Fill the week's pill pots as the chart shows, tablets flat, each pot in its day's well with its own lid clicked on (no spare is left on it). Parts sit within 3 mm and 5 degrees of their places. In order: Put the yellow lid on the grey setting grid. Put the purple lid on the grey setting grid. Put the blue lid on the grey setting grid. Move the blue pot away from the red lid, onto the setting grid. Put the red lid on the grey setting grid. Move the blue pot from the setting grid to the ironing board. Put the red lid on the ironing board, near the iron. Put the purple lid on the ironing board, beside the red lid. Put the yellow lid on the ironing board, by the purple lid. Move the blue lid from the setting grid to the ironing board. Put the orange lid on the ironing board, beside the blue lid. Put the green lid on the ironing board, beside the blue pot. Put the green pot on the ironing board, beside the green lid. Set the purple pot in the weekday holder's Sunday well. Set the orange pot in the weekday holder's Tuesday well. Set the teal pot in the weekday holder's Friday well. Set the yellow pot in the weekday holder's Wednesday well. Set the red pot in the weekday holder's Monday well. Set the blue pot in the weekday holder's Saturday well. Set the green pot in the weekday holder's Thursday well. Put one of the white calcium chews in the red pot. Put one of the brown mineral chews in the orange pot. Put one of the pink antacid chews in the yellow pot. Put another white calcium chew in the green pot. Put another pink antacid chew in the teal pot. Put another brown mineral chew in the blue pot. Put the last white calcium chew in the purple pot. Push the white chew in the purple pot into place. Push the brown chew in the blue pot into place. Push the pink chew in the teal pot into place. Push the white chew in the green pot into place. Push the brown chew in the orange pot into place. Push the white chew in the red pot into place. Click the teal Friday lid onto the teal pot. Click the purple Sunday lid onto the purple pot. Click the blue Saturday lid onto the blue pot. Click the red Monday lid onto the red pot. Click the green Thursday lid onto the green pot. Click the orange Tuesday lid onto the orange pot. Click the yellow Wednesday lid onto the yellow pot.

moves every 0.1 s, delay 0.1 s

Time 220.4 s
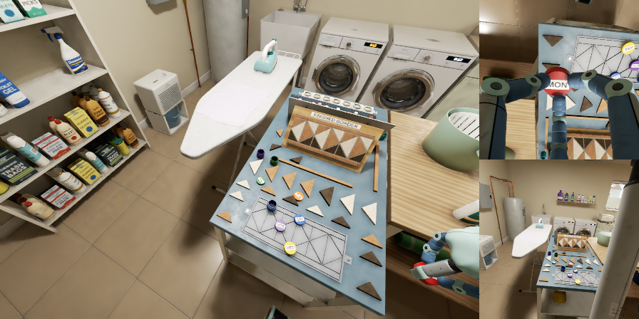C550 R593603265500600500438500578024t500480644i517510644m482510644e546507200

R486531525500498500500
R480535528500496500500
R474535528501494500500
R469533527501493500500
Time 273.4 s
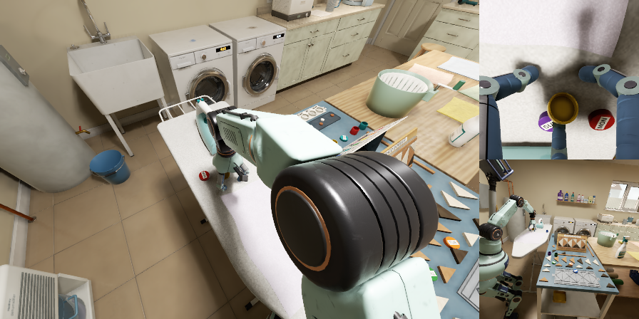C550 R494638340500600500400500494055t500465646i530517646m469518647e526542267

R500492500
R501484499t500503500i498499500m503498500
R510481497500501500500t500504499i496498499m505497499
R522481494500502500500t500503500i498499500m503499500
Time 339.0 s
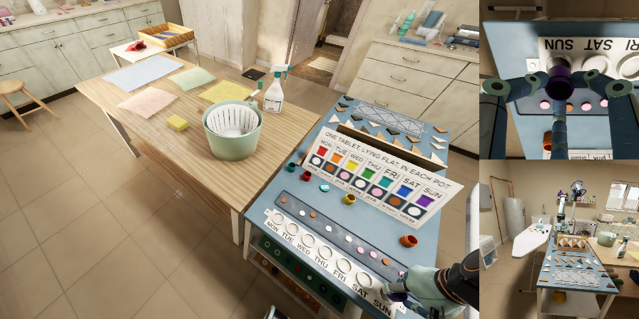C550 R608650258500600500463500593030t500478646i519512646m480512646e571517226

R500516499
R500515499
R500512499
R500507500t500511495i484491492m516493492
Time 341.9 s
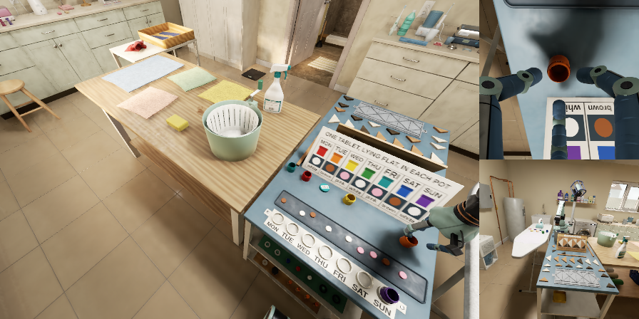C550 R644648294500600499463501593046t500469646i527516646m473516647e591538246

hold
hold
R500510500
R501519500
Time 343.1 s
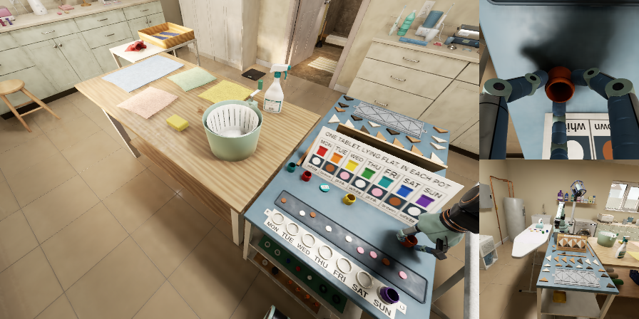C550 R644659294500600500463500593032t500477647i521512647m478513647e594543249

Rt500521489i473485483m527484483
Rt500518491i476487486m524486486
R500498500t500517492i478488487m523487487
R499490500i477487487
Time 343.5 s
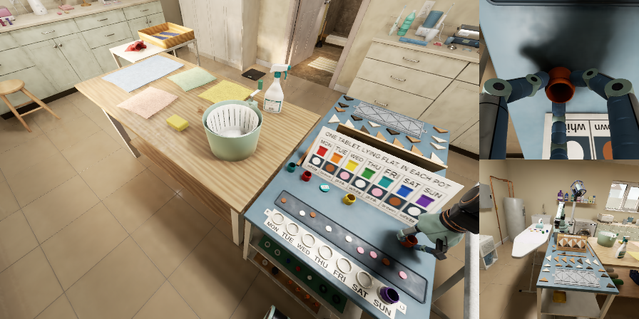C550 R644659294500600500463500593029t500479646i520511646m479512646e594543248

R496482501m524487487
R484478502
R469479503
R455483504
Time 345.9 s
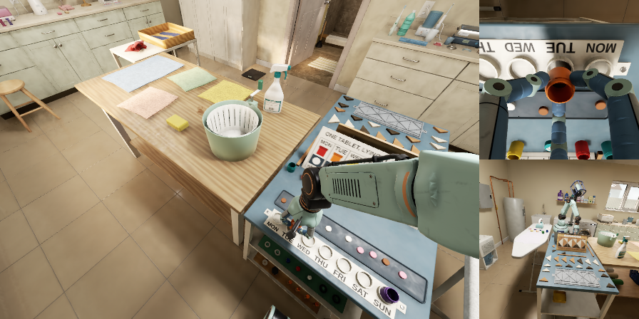C550 R550654305500600500463500593029t500479646i520511646m479512646e553525249

R500516501i477488487m524488487
R500512499
R500508501t500514494i482491491m518492492
R500504501t500505498i494497498m506497498
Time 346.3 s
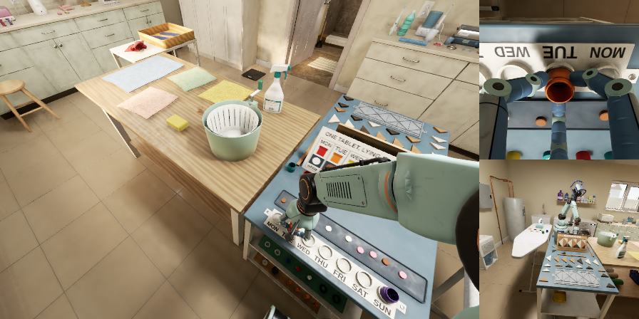C550 R550659305500600500463500593029t500478646i520511646m479512646e553527253

Rt500499500i501500500m499500500
Rt500497500i502502500m497502500
Rt500496500i504502500m496502500
Rt500493500i506504500m495504500
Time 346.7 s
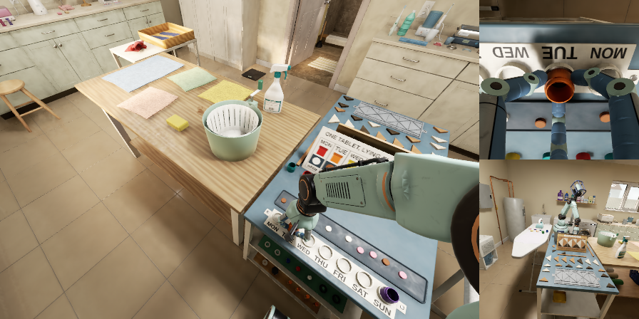C550 R550659305500600500463500593036t500474646i522512646m476513646e553527253

Rm497502500
Ri503502500
hold
hold
R500491500
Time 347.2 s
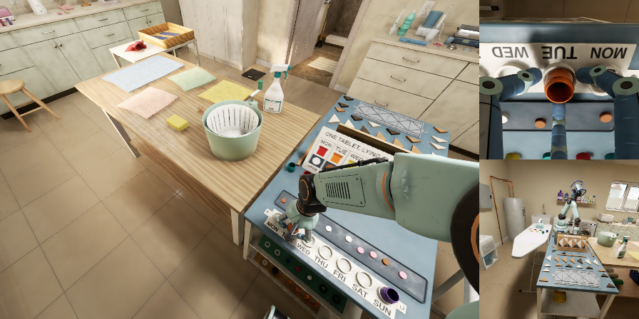C550 R550659305500600500463500593046t500469646i527515646m473515646e553527253

R500481501
R502480508
R506484519
R509488537
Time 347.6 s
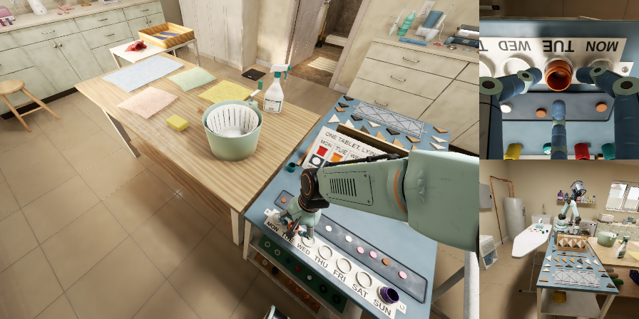C550 R550652308500600500463500593046t500469646i527515646m473515646e554525250

R510490552500501500500
R511494559
R511496561
R510498562
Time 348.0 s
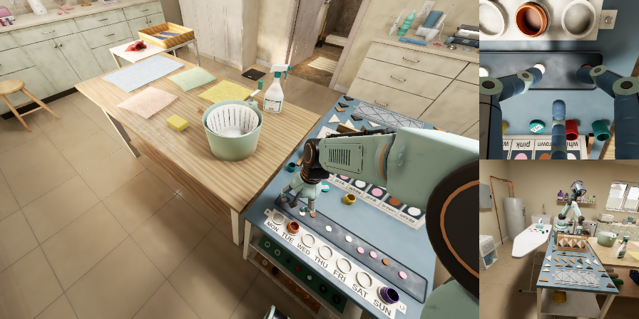C550 R555648330500600499464501593046t500469646i527515646m473515646e554536263

R509499563
R508501563
R507503560
R505505549
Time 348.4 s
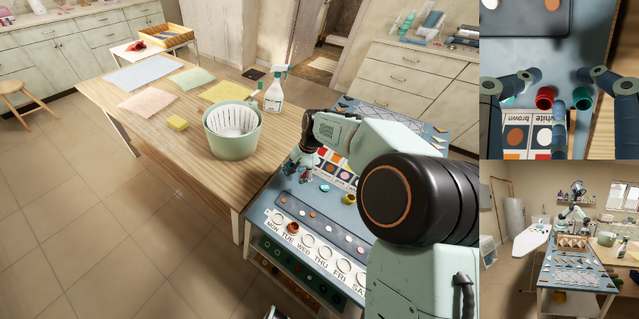C550 R559647358500600499464501593046t500469646i527515646m473515646e554559279

R503506535
R501504519
hold
R500500501
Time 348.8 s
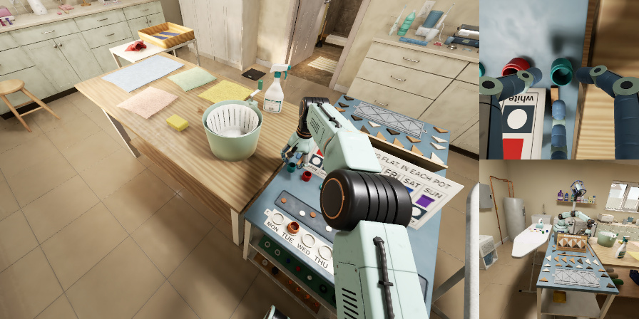C550 R560649370500600499464501593046t500469646i527515646m473515646e553574285

hold
hold
R500509502
R501518504
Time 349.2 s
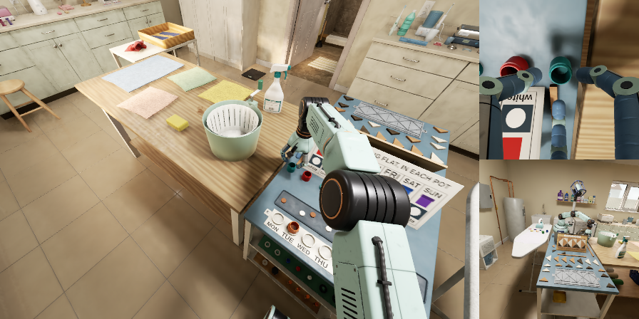C550 R560650371500600500464500593046t500469646i527515646m473515646e553575286

R501522504
R501520502t500505500i495498500m504498500
R501514501t500502499i497498499m503499499
R500508500t500512496i485492494m515492494
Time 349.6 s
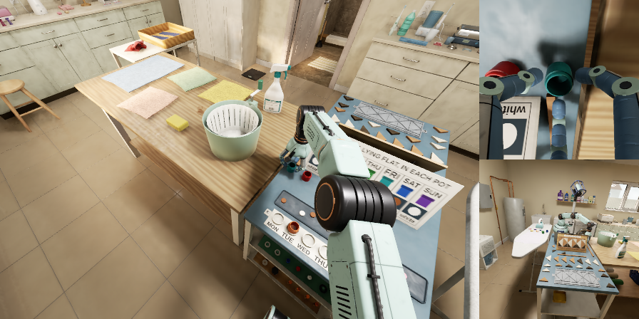C550 R560659372500600500464500593040t500472646i524514646m475514646e553581287

R500504500t500504501i497498501m503498501
Rt500496502i504502502m500500502
Rt500506498i491495497m508495497
Rt500521490i474485485m525485485
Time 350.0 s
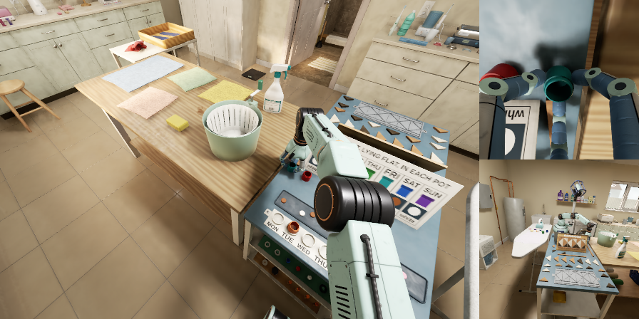C550 R560660372500600500464500593033t500474646i521512646m480511646e553581287

Rt500530484i465480475m533481476
Rt500528485i468481477
R500498500m531483478
R500490499
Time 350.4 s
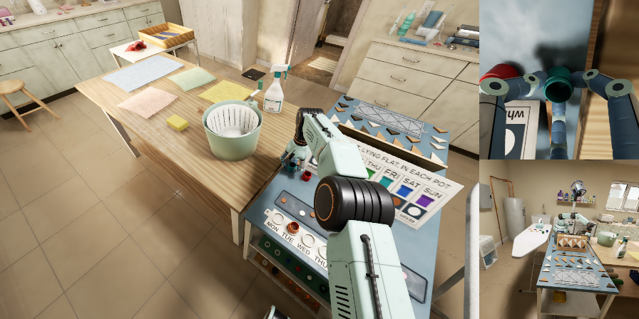C550 R560659372500600500464500593028t500477645i519511645m482510644e553581287

R501482496
R503478484
R507477469
R511481454
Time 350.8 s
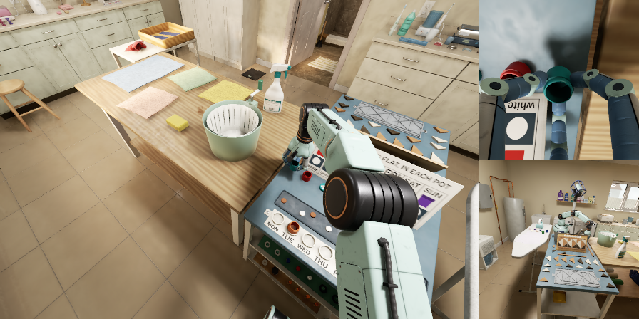C550 R562651365500600500464500593028t500477645i519511645m482510645e555565281

R514485443
R515490439
R515494438
R515497439
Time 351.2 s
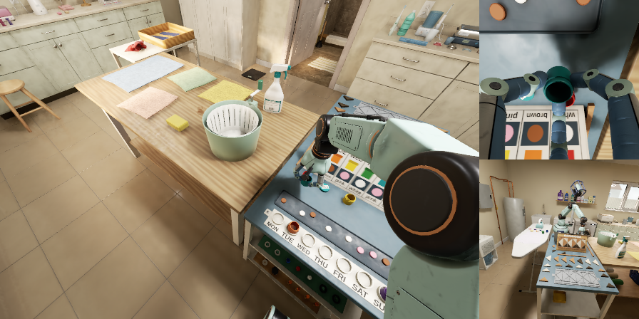C550 R568646339500600501464499593028t500477645i519511645m482510644e559539265

R516498440
R516500440
R516501439
R516502439
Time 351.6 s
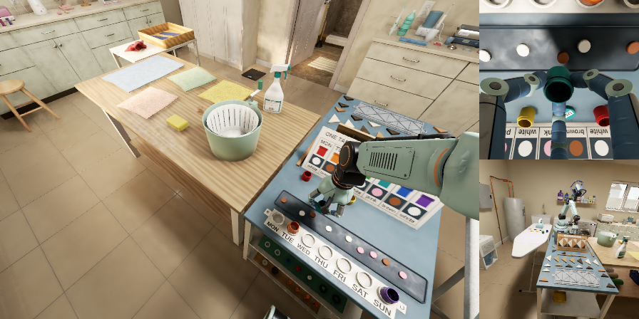C550 R575646312500600501464499593028t500477645i519512645m482510644e562526248

R516504440
R516506441
R515507443
R513507453
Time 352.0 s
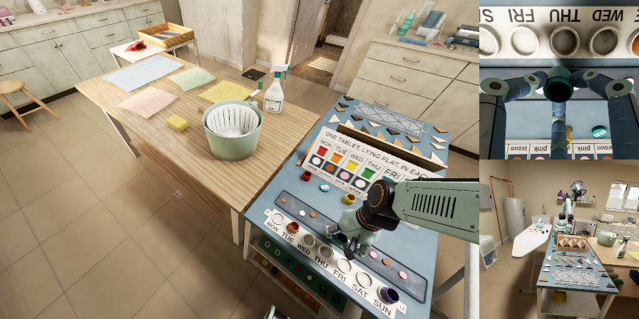C550 R582649286500600501464499593028t500477645i519512645m482510644e563518235

R509506467
R505504483
hold
hold
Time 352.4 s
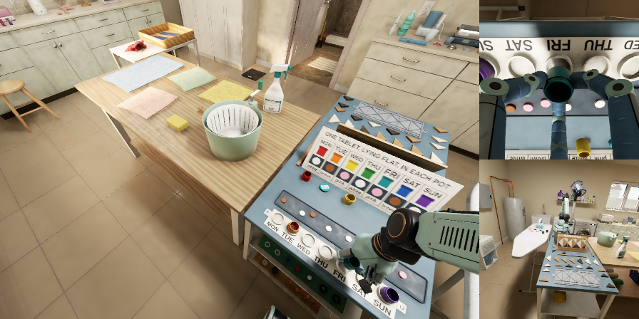C550 R585650277500600500463500593028t500477645i519512645m482510644e564517231

hold
R500508500t500526486i469480477m532484478
R500515500
R501516500
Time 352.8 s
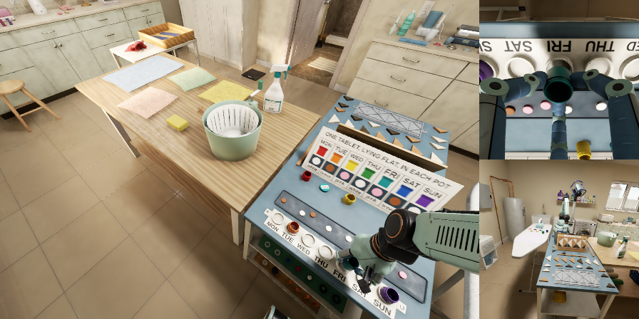C550 R585653277500600500463500593028t500477645i519511645m482511644e565518234

R500514500
R500510500
R500507499t500520490i475484484m525487485
Rt500507497i491494496m509495496
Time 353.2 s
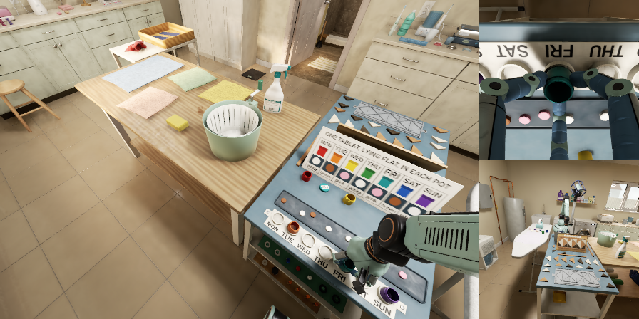C550 R585658277500600500464500593028t500477645i519511645m482511645e567521238

Rt500499500i501500500m499500500
Rt500497500i502501500m498501500
Rt500495500i503502500m496502500
R500500500t500493501i506503501m493504501
